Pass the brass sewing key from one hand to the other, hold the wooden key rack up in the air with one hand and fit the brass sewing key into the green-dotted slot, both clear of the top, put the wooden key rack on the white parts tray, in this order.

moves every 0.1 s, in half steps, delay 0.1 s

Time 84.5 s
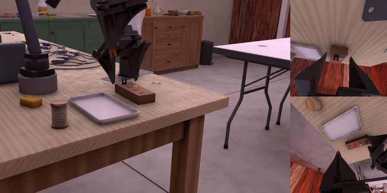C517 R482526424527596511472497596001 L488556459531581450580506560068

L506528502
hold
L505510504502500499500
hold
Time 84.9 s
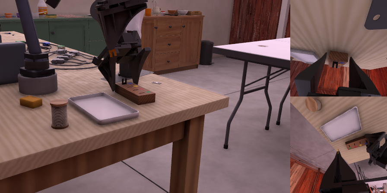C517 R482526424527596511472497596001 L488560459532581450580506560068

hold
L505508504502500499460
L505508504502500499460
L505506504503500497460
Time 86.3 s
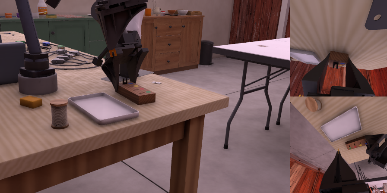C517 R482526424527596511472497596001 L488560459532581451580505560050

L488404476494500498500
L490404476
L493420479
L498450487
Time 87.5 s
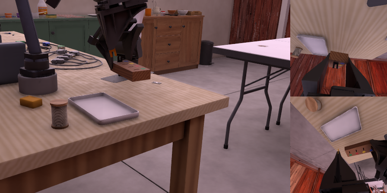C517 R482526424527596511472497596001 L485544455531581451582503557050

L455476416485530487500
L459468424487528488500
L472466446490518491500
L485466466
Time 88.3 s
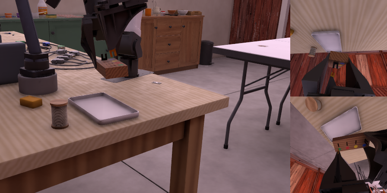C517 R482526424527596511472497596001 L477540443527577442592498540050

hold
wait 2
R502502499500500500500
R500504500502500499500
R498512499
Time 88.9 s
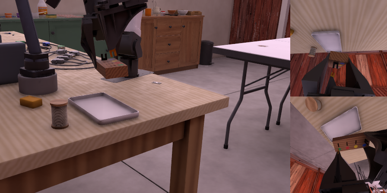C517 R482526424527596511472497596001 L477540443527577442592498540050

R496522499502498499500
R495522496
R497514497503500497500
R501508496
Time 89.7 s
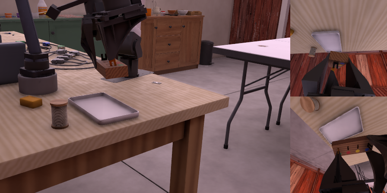C517 R482532424527595512472496596001 L477540443527577442592498540050

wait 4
R495496496502502499500
R493498496
R493502496501504504500
R495508496502504509500
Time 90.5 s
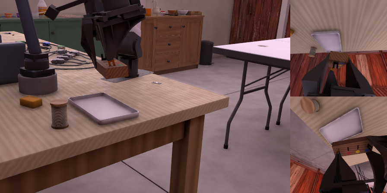C517 R482532424527595512473495596001 L477540443527577442592498540050

R497510497498504516500
R499512498496504522500
R501516498493504525500
R502518499493504523500
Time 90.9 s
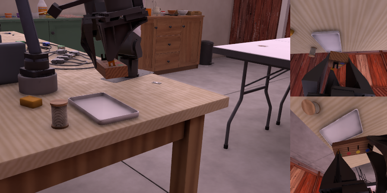C517 R482533424521597511474495596001 L477540443527577442592498540050

R504516499494502519500 L499486487
R505514497498502514500
hold
R503506497498502506500
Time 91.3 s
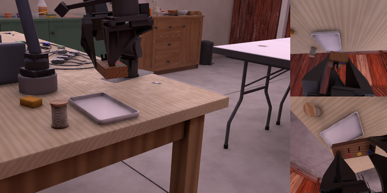C517 R482535424512599508475495597001 L477540443527577442592498540050

R502506499499502504500
hold
hold
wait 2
R502506499499502502513
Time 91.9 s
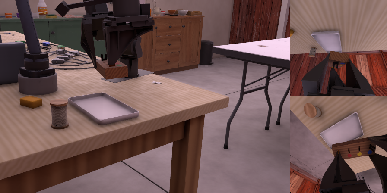C517 R482535424511599508475495597001 L477540443527577442592498540050

hold
hold
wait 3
R502494499 L500494492494500498500
R499482498501502502500 L500504492497500497500
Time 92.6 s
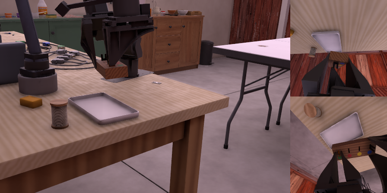C517 R482535424511599508475495597014 L477540443527577442592498540050

R490468485 L499520487498496501500
R480462467502500501500 L495536480498490506500
R469464435 L482546460499482512500
R458466407502498492500 L472546440497476518500
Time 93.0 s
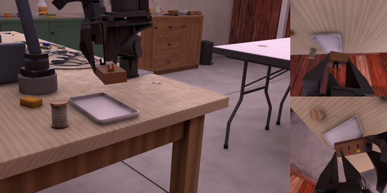C517 R480531420509599508476494597014 L476544442527578443591499542050

R443476386 L470540437495476517500
R439486385 L472524444494480515500
R448494406 L479504457
R463500433 L489494468
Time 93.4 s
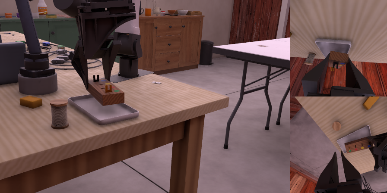C517 R472528402512599508475495597014 L472552435527581448585505552050

R479500463
hold
hold
hold
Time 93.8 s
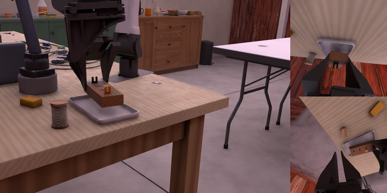C517 R468528396511599508475495597014 L471553434527581448584506553050

L494500486494498500500
L492510491496498499500
L492518491
L492524491
L492528491494500500500
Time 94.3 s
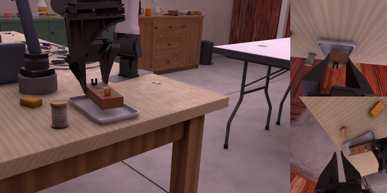C517 R468528395511599508475495597014 L471554434528581448584506553050

L496528491
L498522491
L499516489
hold
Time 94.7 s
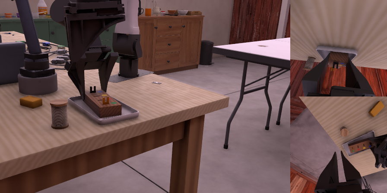C517 R468528395511599508475495597014 L470559433527580447584507553050

hold
hold
L502512501501500498511
hold
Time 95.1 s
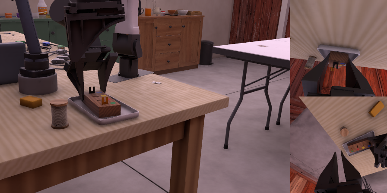C517 R468528395511599508475495597014 L469559432527580446584508553050

hold
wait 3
L501496502
L499478502498500499500
L500450500
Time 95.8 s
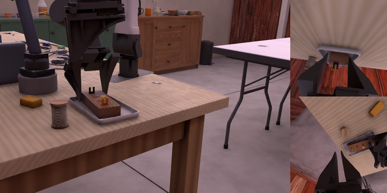C517 R468528395511599508475495597014 L469559432527580446584508553061

L496418493493500502500
L494390486
L495382490
L499398498
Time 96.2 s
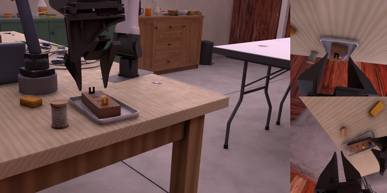C517 R468528395511599508475495597014 L470550432526579445584508553061

L499424502
L501454504
L499474502
hold
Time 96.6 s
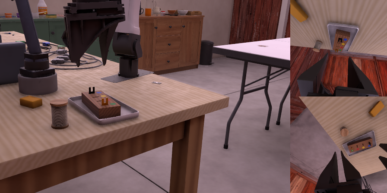C517 R468528395511599508475495597014 L470537432526579445584509553061

hold
hold
hold
hold
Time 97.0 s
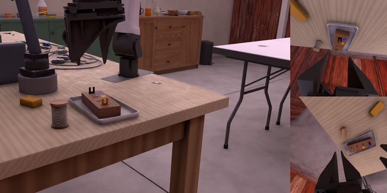C517 R468528395511599508475495597014 L470536432526579445584509553061

hold
hold
hold
hold
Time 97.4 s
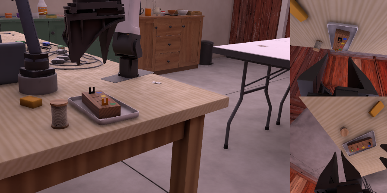C517 R468528395511599508475495597014 L470536432526579445584509553061

done
